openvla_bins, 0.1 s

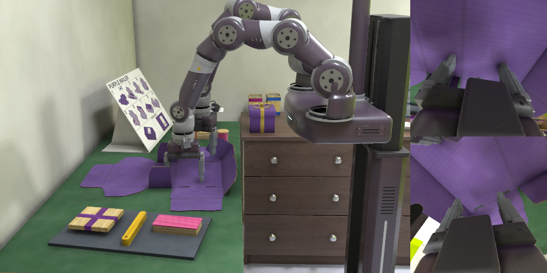R -12 46 1569, 2 96 30, -91 -11 41, 75. L -64 132 1457, 2 96 29, 100 -1 -4, 94. Base. Camera 561, -2 -96 -29

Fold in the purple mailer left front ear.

126 136 131 127 104 120 228 128 128 128 128 128 128 255 128 128 128
